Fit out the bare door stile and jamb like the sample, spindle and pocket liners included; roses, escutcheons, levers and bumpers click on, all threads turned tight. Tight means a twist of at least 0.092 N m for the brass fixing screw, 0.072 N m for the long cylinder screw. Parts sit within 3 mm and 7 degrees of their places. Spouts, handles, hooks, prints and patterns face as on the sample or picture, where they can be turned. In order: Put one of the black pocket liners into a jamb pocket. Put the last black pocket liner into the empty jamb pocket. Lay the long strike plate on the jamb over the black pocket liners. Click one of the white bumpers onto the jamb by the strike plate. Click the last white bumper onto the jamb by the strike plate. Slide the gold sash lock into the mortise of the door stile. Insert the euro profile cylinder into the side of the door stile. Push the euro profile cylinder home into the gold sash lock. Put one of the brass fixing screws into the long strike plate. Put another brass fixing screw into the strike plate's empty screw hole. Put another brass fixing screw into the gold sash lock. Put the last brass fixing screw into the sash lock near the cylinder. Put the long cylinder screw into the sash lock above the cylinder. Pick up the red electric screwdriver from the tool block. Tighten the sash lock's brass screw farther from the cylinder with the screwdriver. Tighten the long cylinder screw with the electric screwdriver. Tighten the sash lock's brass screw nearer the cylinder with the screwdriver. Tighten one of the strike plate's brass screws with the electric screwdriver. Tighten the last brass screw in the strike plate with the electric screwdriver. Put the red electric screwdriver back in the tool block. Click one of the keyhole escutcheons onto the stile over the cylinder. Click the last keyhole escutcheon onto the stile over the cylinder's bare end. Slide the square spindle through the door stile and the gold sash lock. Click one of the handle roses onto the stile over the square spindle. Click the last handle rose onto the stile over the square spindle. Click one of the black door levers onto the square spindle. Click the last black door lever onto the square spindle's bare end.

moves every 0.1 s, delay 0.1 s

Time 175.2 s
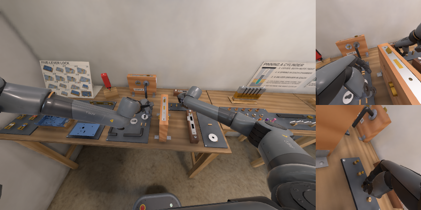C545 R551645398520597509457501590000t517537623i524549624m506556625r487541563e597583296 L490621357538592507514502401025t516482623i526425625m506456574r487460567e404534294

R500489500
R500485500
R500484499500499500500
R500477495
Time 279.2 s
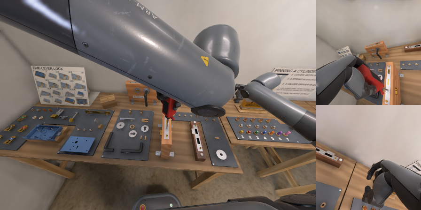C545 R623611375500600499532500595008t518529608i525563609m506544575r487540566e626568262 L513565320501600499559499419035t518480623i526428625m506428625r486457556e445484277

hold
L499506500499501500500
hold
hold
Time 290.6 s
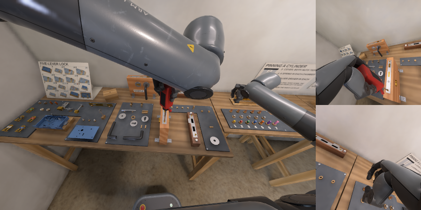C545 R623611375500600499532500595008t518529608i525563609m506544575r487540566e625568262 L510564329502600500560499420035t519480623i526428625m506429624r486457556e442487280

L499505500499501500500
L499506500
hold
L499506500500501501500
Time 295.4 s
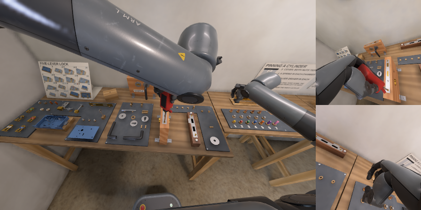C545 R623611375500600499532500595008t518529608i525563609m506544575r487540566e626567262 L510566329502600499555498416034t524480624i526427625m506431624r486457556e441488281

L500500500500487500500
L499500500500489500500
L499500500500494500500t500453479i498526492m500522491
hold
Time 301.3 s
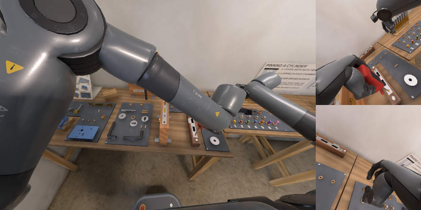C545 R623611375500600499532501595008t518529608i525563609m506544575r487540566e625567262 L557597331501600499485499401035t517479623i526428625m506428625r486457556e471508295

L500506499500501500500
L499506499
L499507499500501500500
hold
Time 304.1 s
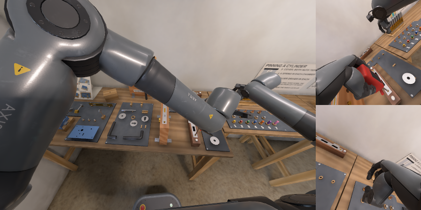C545 R623611375500600499532500595008t518529608i525563609m506544575r487540566e626567262 L558600331501600500478500402035t517479623i526428625m506428624r486457556e470510297

L499506500500501500500
hold
L499506500
L499506500500501501500
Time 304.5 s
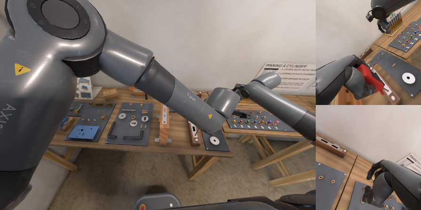C545 R623611375500600499532500595008t518529608i525563609m506544575r487540566e626567262 L558600331501600500477500403035t517479623i526428625m506428624r486457556e470510297

hold
L500506499
L499507499500501500500
hold
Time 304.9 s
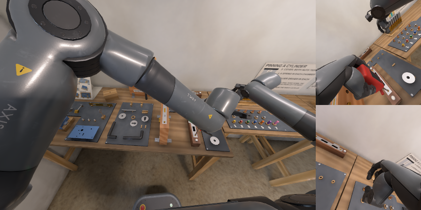C545 R623611375500600499532500595008t518529608i525563609m506544575r487540566e626567262 L558600331501600500477500403035t517479623i526428625m506428624r486457556e470510297

L499506500
L499506500500501501500
Lt509453479i498526491
L499506500
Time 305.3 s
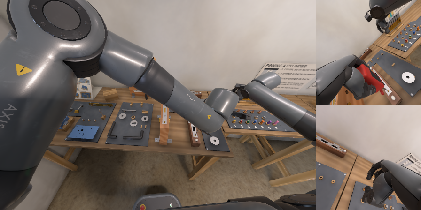C545 R623611375500600499532500595008t518529608i525563609m506544575r487540566e626567262 L558600331501600500476500403035t517479623i526428625m506428624r486457556e470510297

L499506500499501500500
L499506499
L499506499500501500500t504452479i498526491m500521492
L500506499
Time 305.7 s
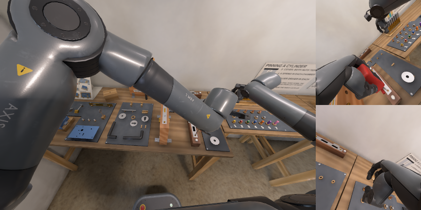C545 R623611375500600499532500595008t518529608i525563609m506544575r487540566e626567262 L558601331501600499475499403035t522480624i526427625m506430624r486457556e470511297

hold
Lt500452479m500519493
L501500501500500500500
Lt495452479m500516493
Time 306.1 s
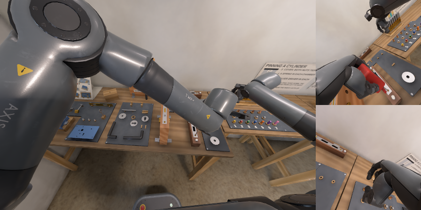C545 R624611375500600500532500595008t518529608i525563609m506544575r487540566e626567262 L558601331501600499476499403034t527480624i526427625m506433624r486457556e470511297

hold
L501500500t493452479
hold
L501500500500500500500
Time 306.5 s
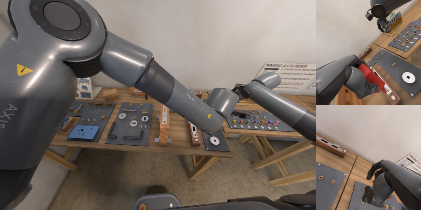C545 R623611375500600499532500595008t518529608i525563609m506544575r487540566e626567262 L557601331501600499477499403034t527480624i526427625m506433624r486457556e470511297

L500500500500494500500t492452479i498526491
L500500500501488500500
L500500500501486500500e507509502
L499500500500489500500
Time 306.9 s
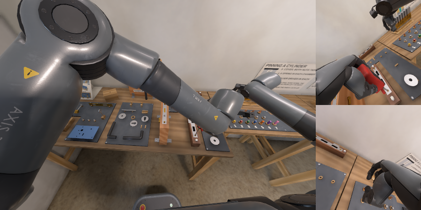C545 R623611375500600499532500595008t518529608i525563609m506544575r487540566e625567262 L558601331501600499488499401035t522480624i526427625m506430624r486457556e473511296

L499500501500495499500t498453479i499526491m500521491e500507504
hold
hold
hold
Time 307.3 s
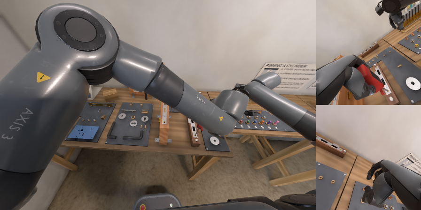C545 R623611375500600499532500595008t518529608i525563609m506544575r487540566e626567262 L558601331501600499500499400035t516479623i526427625m506428625r486457556e474514297

L499500500500497500500
L499499500500492500500e504507502
L499499500500489500500e504514505
L499499500500490500500t505454480i499525492m500524491
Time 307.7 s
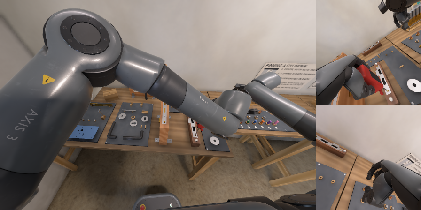C545 R623611375500600499532500595008t518529608i525563609m506544575r487540566e625567262 L557601331501600499509499400035t513479623i526428624m506427625r486457556e475516298

L499499500501494500500
hold
L499499499500500501500t509454480i499524492m500525490
hold
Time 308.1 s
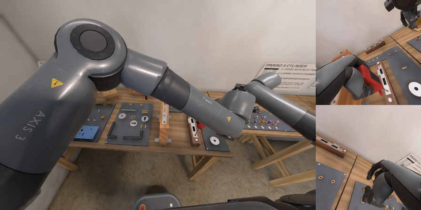C545 R623611375500600499532500595008t518529608i525563609m506544575r487540566e625567262 L557601331502600500517499402035t511479623i526428624m506427625r486457556e476518298

hold
L500491500
L500484503500501500500
L500484514500506500500
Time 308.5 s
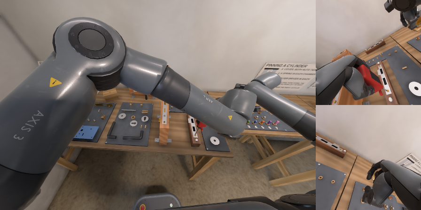C545 R623611375500600499532501595008t518529608i525563609m506544575r487540566e625567261 L557600331501600499517499401035t512479623i526428624m506427625r486457556e476518298

L501489527500512501500t510454480
L502492538500516501500
L502493544500518500500e490508508
L502494546501519500500e491509507
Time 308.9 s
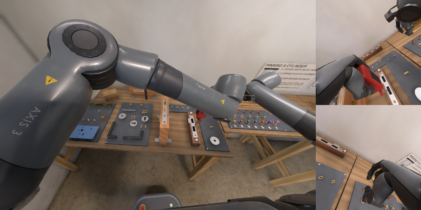C545 R623611375500600499532500595008t518529608i525563609m506544575r487540566e625567262 L558594343500600499499499400035t514479623i526428624m506427625r486457556e472519300

L503494544501519500500e493513507
L503494540500517499500e496515507
L502496535500515499500e499514505
L501502523501510500500t510454479
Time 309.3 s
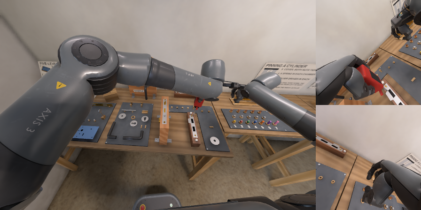C545 R623611375500600499532500595008t518529608i525563609m506544575r487540566e625567262 L559593360500600499475499403035t514479623i526428624m506427625r486457556e470524303

L501507510501505500500
L501505502
L500502500
hold
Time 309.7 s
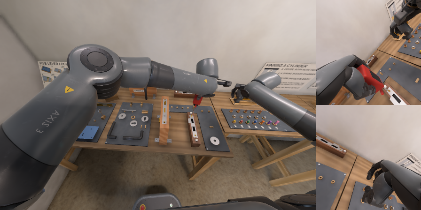C545 R623611375500600499532501595008t518529608i525563609m506544575r487540566e625567261 L560595366500600499466499406035t516479623i526428624m506428625r486457556e470528304

L500500500500500499500
hold
hold
hold
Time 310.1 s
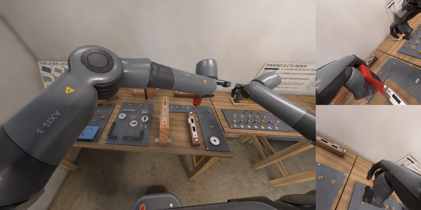C545 R623611375500600499532501595008t518529608i525563609m506544575r487540566e625567262 L560595367501600499466500406035t516479623i526428624m506428625r486457556e470529304

hold
hold
L499498500
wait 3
L499501499t509453479i498525492
L500503498501500501500
L500503498
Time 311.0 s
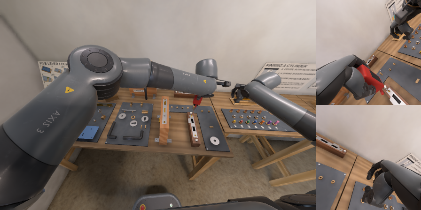C545 R623611375500600499532501595008t518529608i525563609m506544575r487540566e625567262 L560595367501600500466500406035t516479623i526428624m506428625r486457556e470529304

hold
hold
Lt505453479m500522491
hold
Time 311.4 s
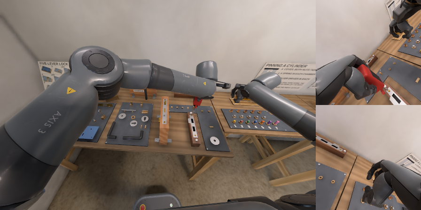C545 R623611375500600499532501595008t518529608i525563609m506544575r487540566e625567262 L560597366500600500466500406035t519480624i526428625m506429625r486457556e470529304

hold
L499499500499500500500
L498500501
L499500500499500500500
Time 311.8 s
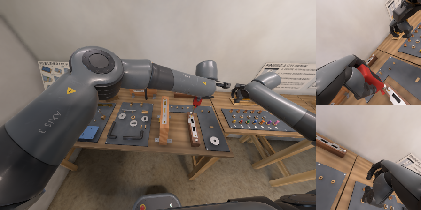C545 R623611375500600499532501595008t518529608i525563609m506544575r487540566e625567262 L559597367500600499466499406035t519480624i526428625m506429625r486457556e470529304

L499498500
hold
hold
L500499499
L500502500
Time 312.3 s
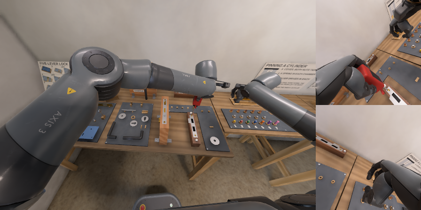C545 R623611375500600499532501595008t518529608i525563609m506544575r487540566e625567262 L559597367500600499466499406035t519480624i526428625m506429625r486457556e470529304

L500505500500501500500
L499505500
L499506499500501500500t504453479
L499507499
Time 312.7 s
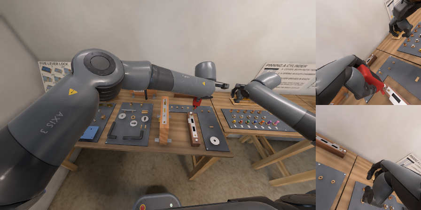C545 R623611375500600499532500595008t518529608i525563609m506544575r487540566e625567262 L559598367500600499465499406035t519480623i526428625m506429625r486457556e470530304

L500507499
L500507500499501500500
hold
hold
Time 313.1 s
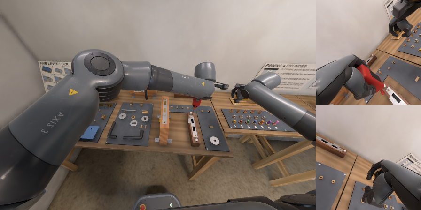C545 R623611375500600500532500595008t518529608i525563609m506544575r487540566e626567262 L560598367500600499464500407035t517480623i526428624m506428625r486457556e470531305

L500507499500501501500
L500507499
hold
L499507500499501500500
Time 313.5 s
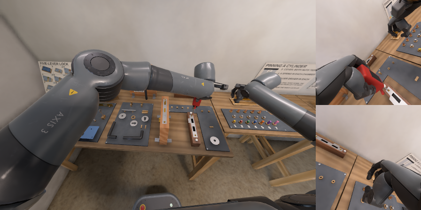C545 R623611375500600499532500595008t518529608i525563609m506544575r487540566e626567262 L560599367500600500463500407035t517480623i526428624m506428625r486457556e470531305

L499507500
hold
L500507499
hold
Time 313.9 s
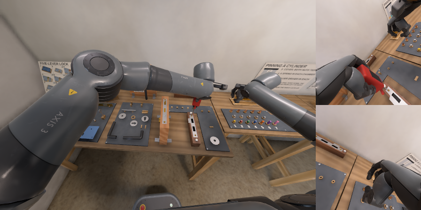C545 R623611375500600499532500595008t518529608i525563609m506544575r487540566e626567262 L559599367500600499462499407035t517480623i526428624m506428625r486457556e470531305

L500507499500501501500
hold
L499507500499501500500
L500507500499501500500
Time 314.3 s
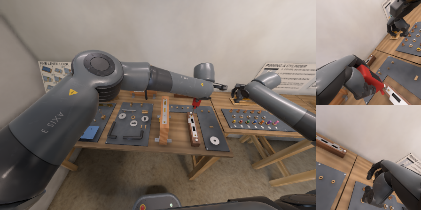C545 R623611375500600500532500595008t518529608i525563609m506544575r487540566e626567262 L559599367500600500462500408035t517480623i526428624m506428625r486457556e470531305

hold
hold
L499507499499501500500
hold
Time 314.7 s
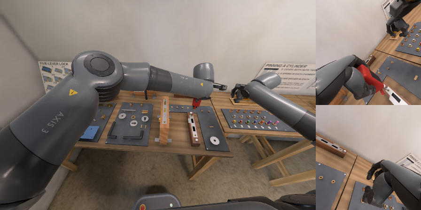C545 R623611375500600499532500595008t518529608i525563609m506544575r487540566e626567262 L560599367500600499461499408035t517480623i526428624m506428625r486457556e470531305

L499506500500501501500
L500507500500501501500
hold
L500507499499501500500
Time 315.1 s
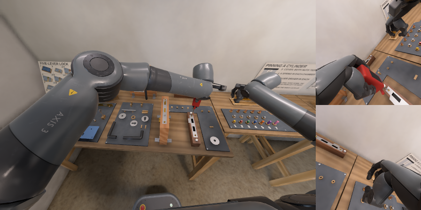C545 R623611375500600499532500595008t518529608i525563609m506544575r487540566e626567262 L560600367500600500459500409035t517480623i526428624m506428625r486457556e469531305

hold
hold
hold
L499507500500501501500
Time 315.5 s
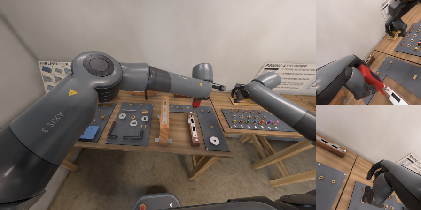C545 R623611375500600499532500595008t518529608i525563609m506544575r487540566e626567262 L560600367500600499459500409035t517480623i526428624m506428625r486457556e469532306

hold
L500507499499501500500
L500507499499501500500
hold
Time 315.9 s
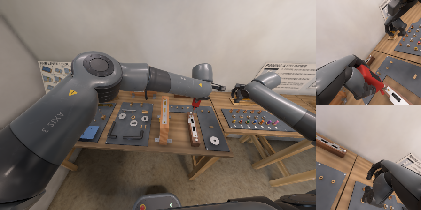C545 R623611375500600500532500595008t518529608i525563609m506544575r487540566e626567262 L560600367500600499458500409035t517480623i526428624m506428625r486457556e469532306

hold
L500507500500501501500
hold
L499507499499501500500
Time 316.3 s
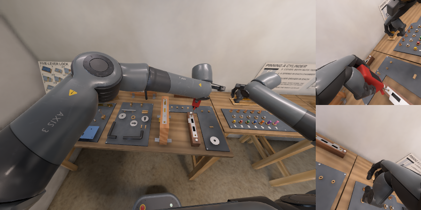C545 R623611375500600499532500595008t518529608i525563609m506544575r487540566e626567262 L560600367500600500457500410035t517480623i526428624m506428625r486457556e469532306

L499507499499501500500
hold
L500507500
L500507499499501500500
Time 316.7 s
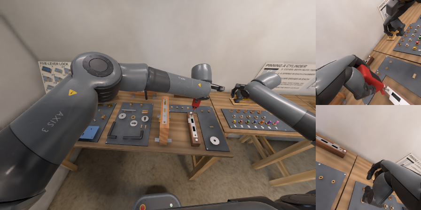C545 R623611375500600499532500595008t518529608i525563609m506544575r487540566e626567262 L559601367500600499456500410035t517480623i526428624m506428625r486457556e468532306

L500507499
L500507499500501501500
L500507499500501501500
hold
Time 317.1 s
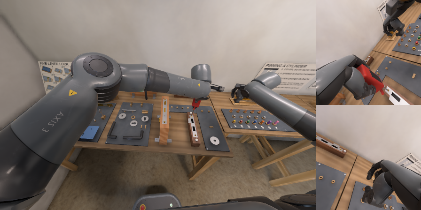C545 R623611375500600499532500595008t518529608i525563609m506544575r487540566e626567262 L560601367501600499455500411035t517480623i526428624m506428625r486457556e468532306

L499507500499501500500
hold
hold
L500508499500501501500
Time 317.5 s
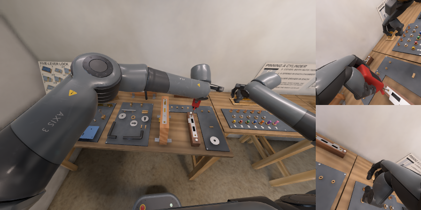C545 R623611375500600500532500595008t518529608i525563609m506544575r487540566e626567262 L559601367501600499454500411035t517480623i526428624m506429625r486457556e468533306

hold
L500500501500500500500
hold
hold
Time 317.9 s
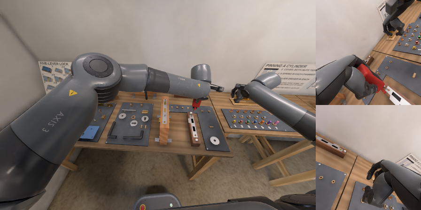C545 R623611375500600499532500595008t518529608i525563609m506544575r487540566e626567262 L559601367500600499455500411035t523480624i526426625m506430624r486457556e468532306

Lt497453479i498527491m500518492
hold
hold
L501500500500498500500
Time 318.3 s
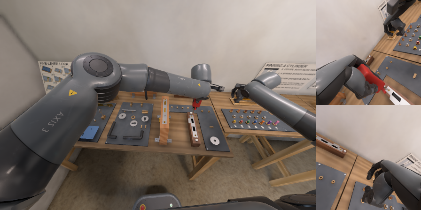C545 R623611375500600499532500595008t518529608i525563609m506544575r487540566e626567262 L559601367500600499456499410035t523480624i526427625m506431624r486457556e468532306

L500500500500493500500t499453479i498526491m500521491
L499500500500489500500
L499500500500488500500
L499500500501491500500
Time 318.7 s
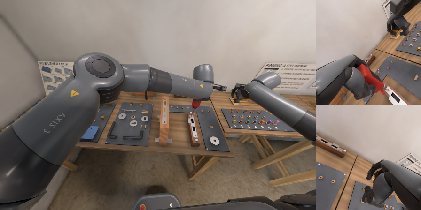C545 R623611375500600499532500595008t518529608i525563609m506544575r487540566e625567262 L559601367500600499465499406035t517479623i526427624m506428625r486457556e470532305

hold
hold
L500500500500500500500
L500500500500497500500
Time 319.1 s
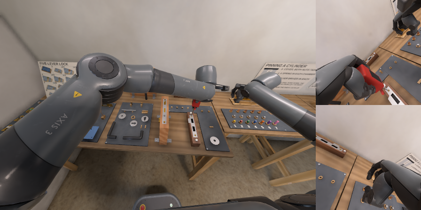C545 R623611375500600499532500595008t518529608i525563609m506544575r487540566e625567262 L559601367500600500473500404035t516479623i526427624m506428625r486457556e471532305

L500500500500494500500
hold
hold
hold
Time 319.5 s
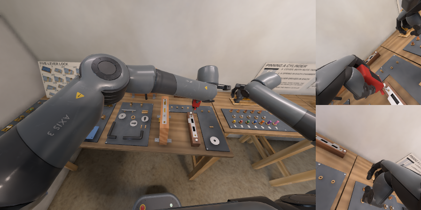C545 R623611375500600499532500595008t518529608i525563609m506544575r487540566e625567262 L559601367500600499479499402035t516479623i526427624m506428625r486457556e473532304

L499500499500497500500
L499500499500494500500
L500500500500495500500
Lt507454480i499525492m500524490
